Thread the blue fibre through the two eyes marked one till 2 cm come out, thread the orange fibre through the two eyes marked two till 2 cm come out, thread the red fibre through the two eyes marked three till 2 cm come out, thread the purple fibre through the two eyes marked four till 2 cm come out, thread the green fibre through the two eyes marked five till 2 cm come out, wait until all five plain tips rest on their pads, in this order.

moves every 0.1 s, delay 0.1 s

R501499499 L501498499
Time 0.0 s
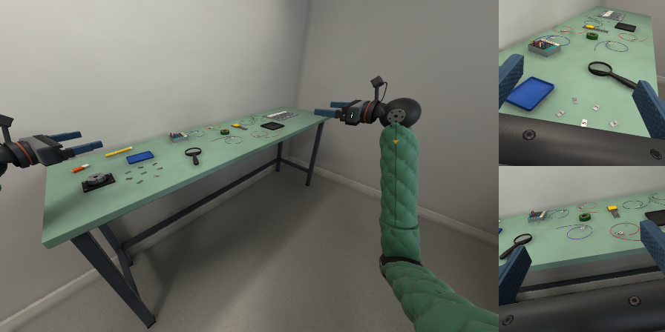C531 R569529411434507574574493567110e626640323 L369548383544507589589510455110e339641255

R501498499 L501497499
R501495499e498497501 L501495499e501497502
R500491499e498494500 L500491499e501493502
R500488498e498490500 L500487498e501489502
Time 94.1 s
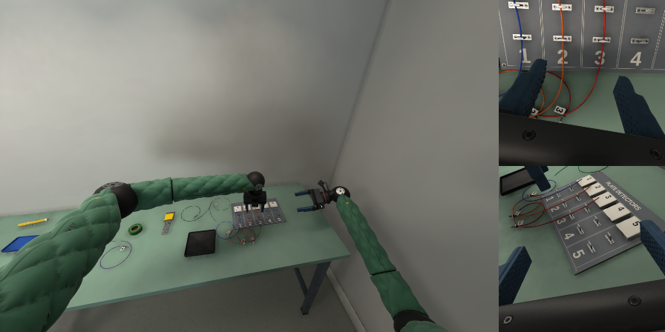C531 R565655419407534514515500599110e622664287 L505661410502599516600498499079e395585347

L449478490519490494500
R499499499 L450485491520489494500
L452488491519488493500e451507468
L452491491518488492500e454510465
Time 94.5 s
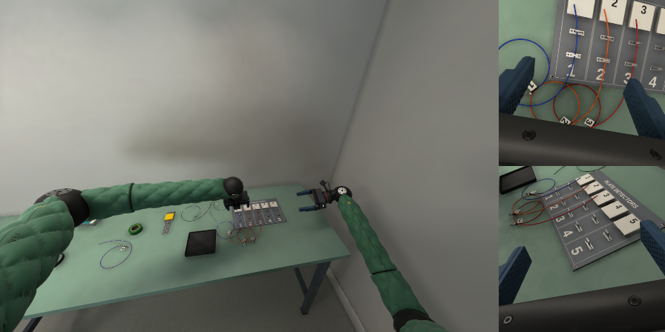C531 R567655420407534514515500599110e623663288 L487653408505591540599489511090e369582335

L449492490518487492500e454514460
L443493488517487491500e453515454
L441495487514487491500e456515452
L440497486509486492500e462512454
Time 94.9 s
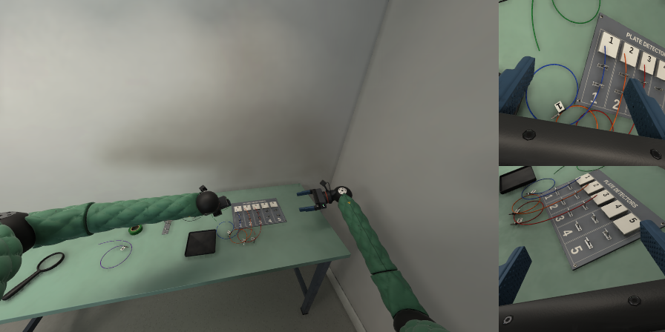C531 R567655420407534514515500599110e623663288 L461649403506575566592470526090e347587317

L439499485505486494500e466507456
L440499485502486495500e470500460
L438500484501485495500e472497460
L438499484500485496500e474495461
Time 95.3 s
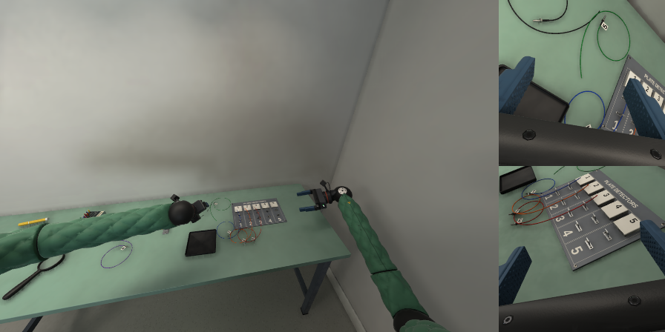C531 R568655420407534514515500599110e624663289 L439649398500570571583460540090e331589297

L439499483500486496500e477493462
L439499483499485497500e479492464
L439499483498484498500e483491468
L438500483496483500500e486491472
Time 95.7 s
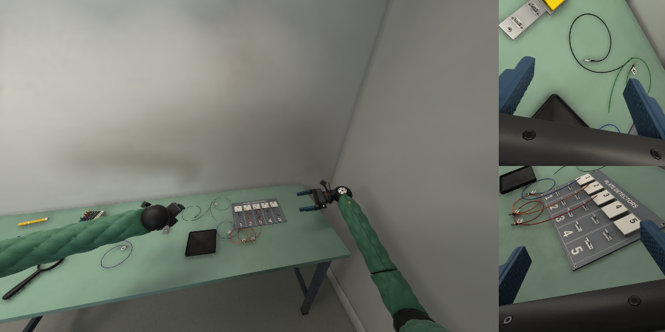C531 R568655421407534514515500599110e624663289 L409649391487571569568456559090e320585279

L437500482495482502500e488489476
L439501481494482503500e491490481
L439501481494481505500e492493483
L438501482496481506500e494496484
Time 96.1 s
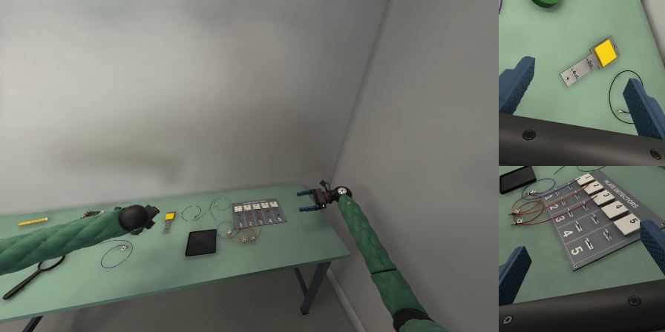C531 R568655421407534514515500599110e624663289 L382649384468575557550462578090e313580266

L437502482497482506500e494496483
L438504482499484506500e494494483
L440506482500487506500
L444509483500491505500
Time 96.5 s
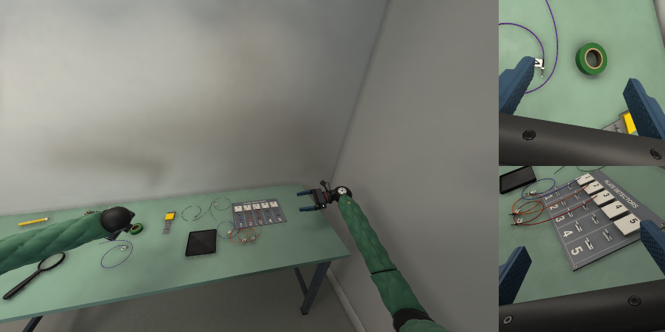C531 R568655421407534514515500599110e624663289 L358651378450574546534468589090e310577256

L448514485500493504500
R501499499 L465517490500496503500
L480518493
L492511497
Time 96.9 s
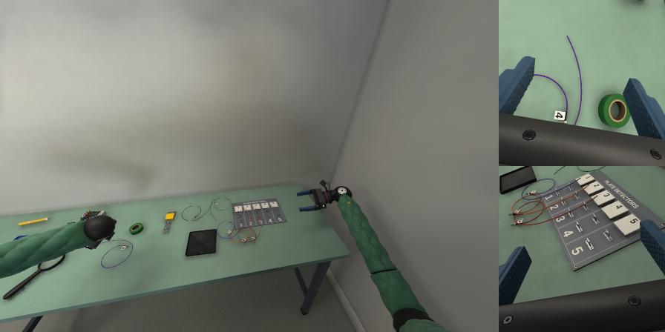C531 R568655421407534514515500599110e624663290 L336659372442571540526470592090e308576248

hold
hold
hold
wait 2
R502499499
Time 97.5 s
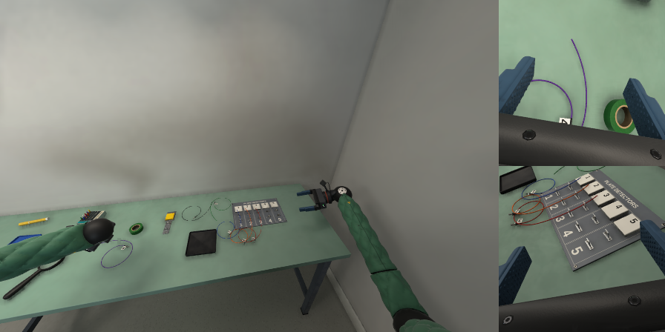C531 R568655421407534514515500599110e624663290 L335661371441571540526470592090e308577247

R503499499 L503498500
R503499499
hold
hold
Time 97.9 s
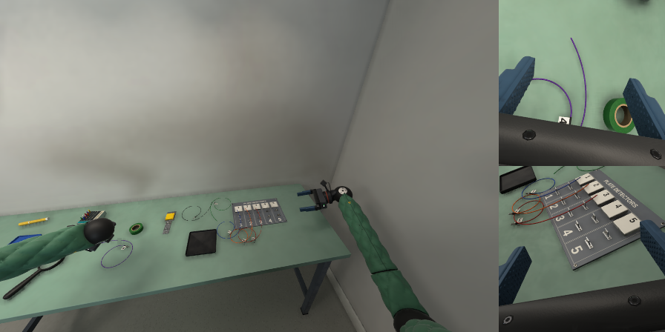C531 R568655421407534514515500599110e624663289 L335661372441571540526470592090e308577247

L503502506498500497460
L506507514495500493460e505503522
L508509517493500489460
L508509514491500486460
L508510511490500484460
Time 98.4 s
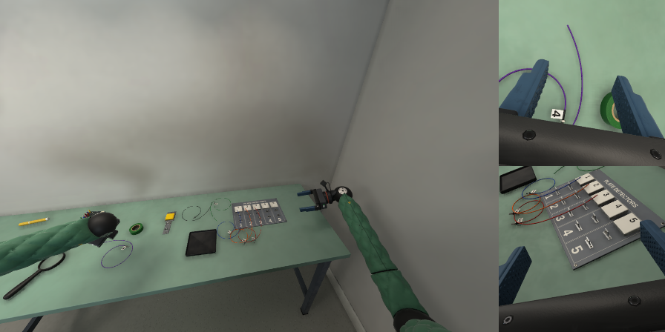C531 R568655421407534514515500599110e624663290 L337664377449578535523474594054e309577253

L508510510490501484462
L508512509490501484500
L508513509489500484500
L507513507490500484500
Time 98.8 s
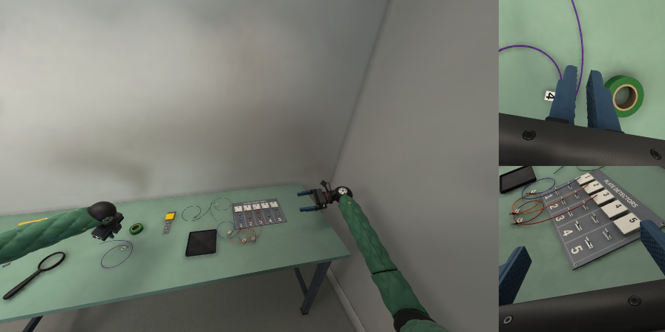C531 R568655421407534514515500599110e624663289 L340670381469593521519484597012e311579258

L507514505490501484500
L506517503490501485500
L506520502491500486500
L504520500494500491500
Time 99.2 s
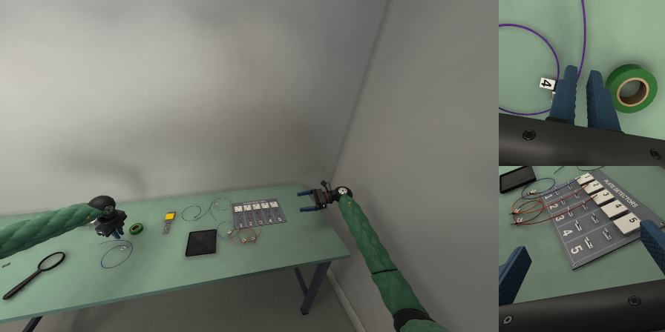C531 R568655421407534514515500599110e625663289 L343677384492599506517495598012e313582264

L502517499
L501513499e506507513
L501508499500500500500
hold
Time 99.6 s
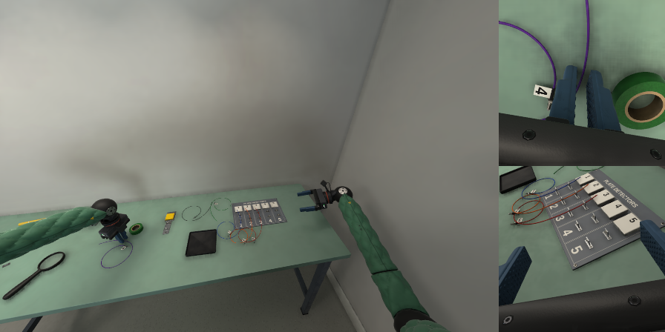C531 R569655420407534514515500599110e625663289 L344685384500600501517500599012e316586268

L501499499
hold
hold
L501499499500500500497
hold
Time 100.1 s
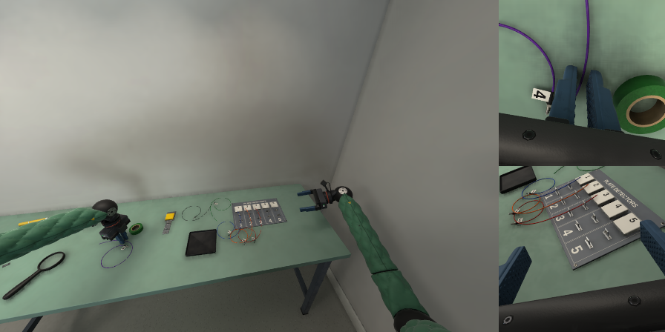C531 R568655421407534514515500599110e625663289 L344686384500600500517500599012e316586268

hold
L501499500500500500497
hold
hold
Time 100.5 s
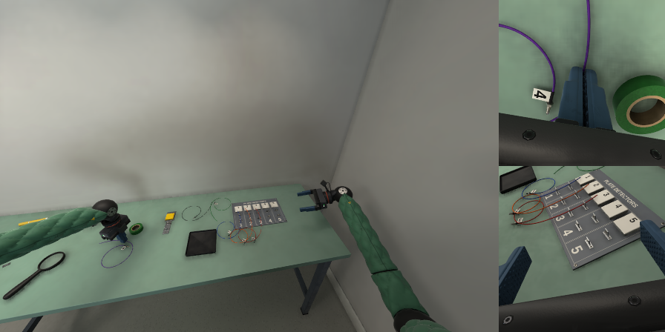C531 R568655421407534514515500599110e624663289 L344686385500600500517500599002e316586269

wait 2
L500486499
L500472499
L501455499
L502443499501500501500
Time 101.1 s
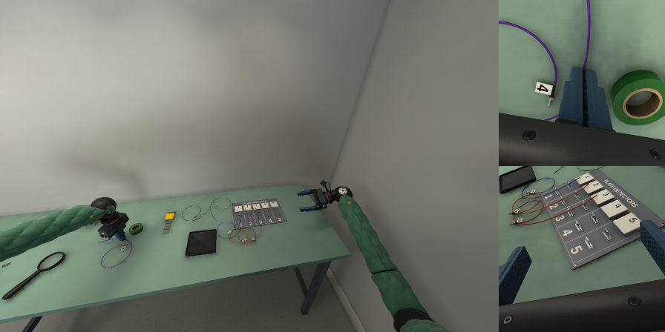C531 R568655421407534514515500599110e625663289 L343681384500600500517500599002e315584267

L501438499504501503500
L500436501508503505500e493479490
L503438503513505508500e493480487
L508441504517506511500e494483486
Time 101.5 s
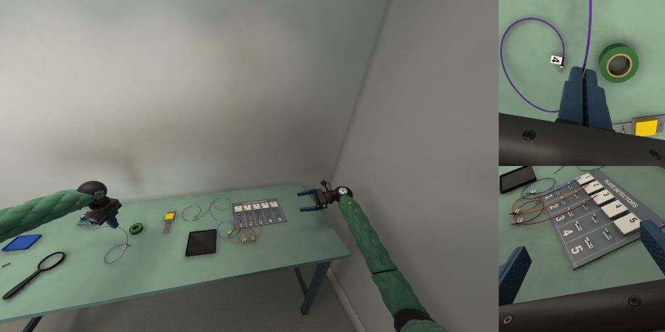C531 R569655420407534514515500599110e625663289 L344659384497600505518496598002e311575261

L514447504518507512500
L520451505519508513500
L526458505519509513500
L531462506519510514500
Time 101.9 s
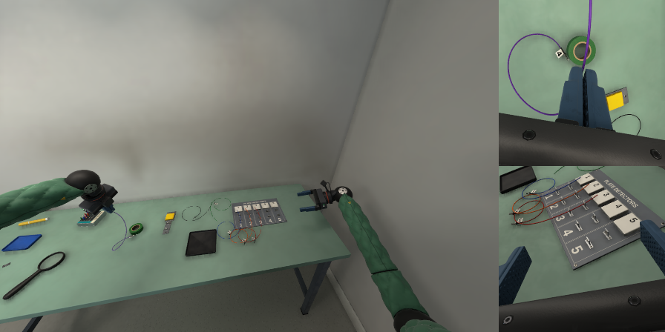C531 R568655421407534514515500599110e625663289 L349633387481592534532473591002e308568253

L537468506518511514500
L543473505518512513500
L549478505517512512500e504504516
L557481505515513512500
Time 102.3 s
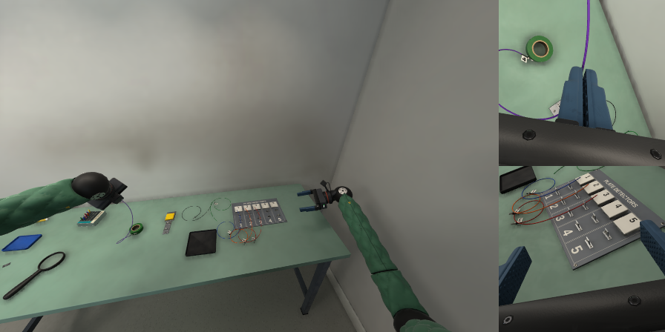C531 R568655421407534514515500599110e624663289 L364619390472574561552459575002e308568252

L562486505511514510500
L565492503506514507500e511512535
L565496502502514506500e514510540
L565498502499514505500e516509543
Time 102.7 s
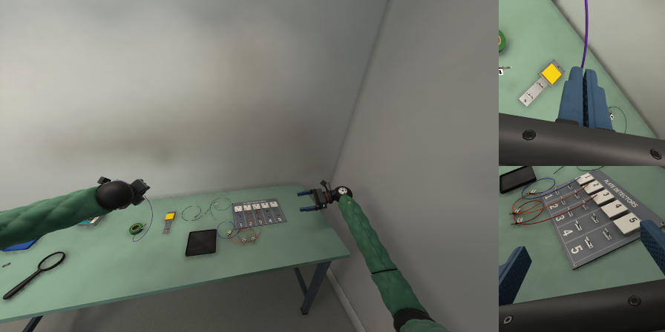C531 R568655421407534514515500599110e624663290 L389613392477559577571456555002e311571262

L565499502499514504500e518508544
L565499502499515504500e520507544
L565499501499515505500e523509545
L566498501500514505500e524508546
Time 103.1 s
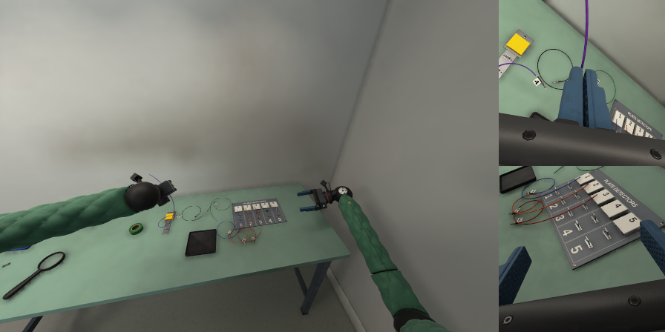C531 R568655421407534514515500599110e624663289 L417613392489559580584463538002e318574279

L566498501500514504500e528506547
L565498501500515504500e530505545
L564499501500515504500e531505543
L563499501500514504500e534505543
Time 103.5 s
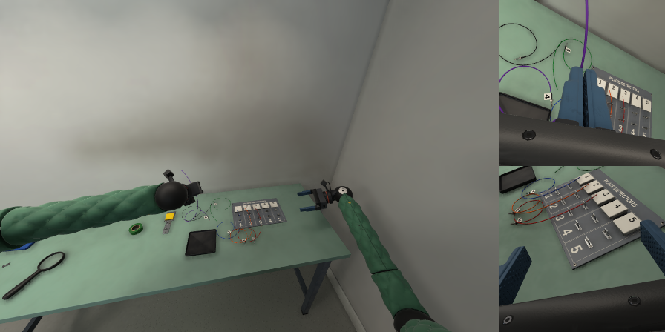C531 R568655421407534514515500599110e624663289 L446613393503559581593469519002e329576299

L564499500497514505500e538498546
L563500499493514506500e542492547
L561501498487514507500e543486546
L557503497483514508500e547484544
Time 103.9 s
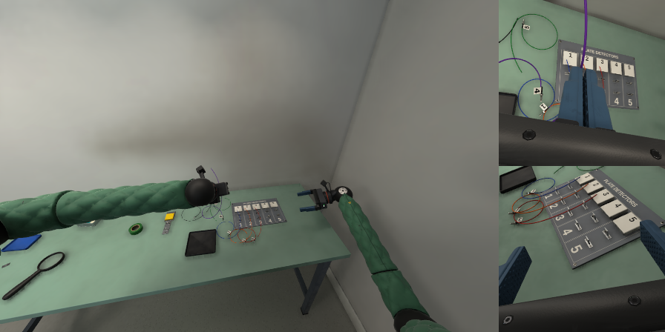C531 R568655420407534514515500599110e624663289 L474613394515563576597477500002e345575318

L553504496481513509500e549481542
L549506495481512510500e551483539
L547507495480511510500e555485537
L546509495479510510500
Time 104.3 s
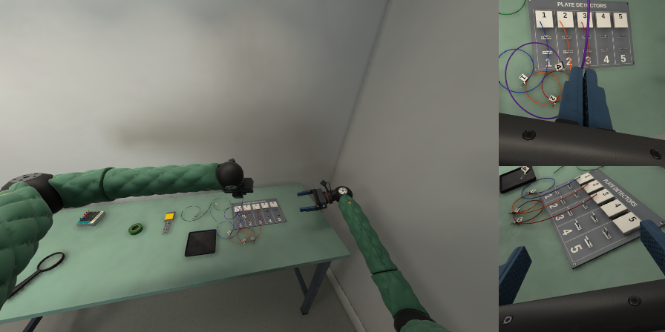C531 R568655420407534514515500599110e624663288 L495615392517581557598488488002e365567335

L545513495479509510500
L545520495480508510500
L539533495482507510500
L528545496485505508500
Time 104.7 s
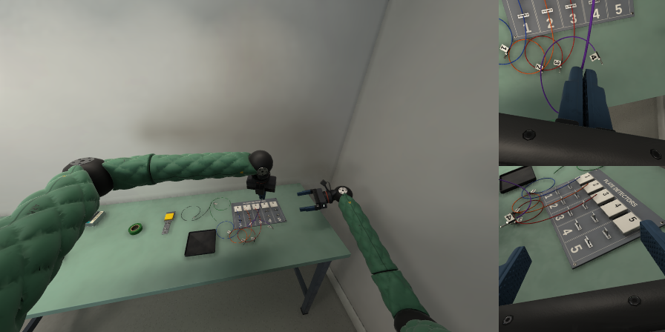C531 R568655420407534514515500599110e623663288 L518623390508597523597499474002e391564348

L514554497490503505500
L502559498495502503500
L497561498
L498560498500500500500
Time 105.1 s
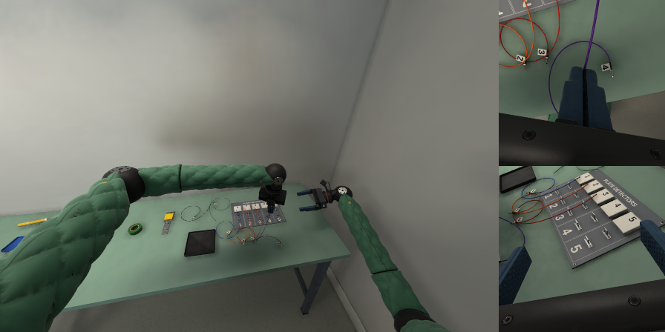C531 R567655420407534514515500599110e622663288 L525646389499600506595503468002e404576351

L500557499e513531496
L501553499
L503541500
L504530500
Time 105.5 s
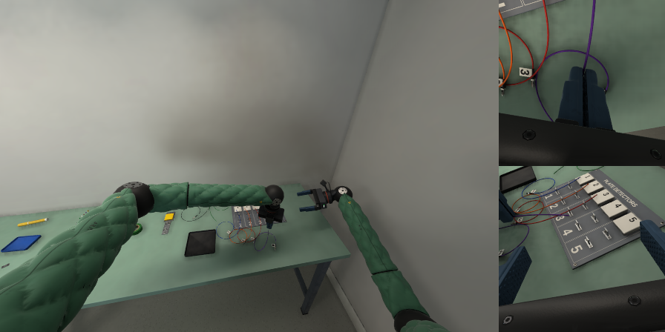C531 R567655420407534514515500599110e623663288 L525672390499600506595503468002e408589349

L505518501
L505511499
L503505499
hold
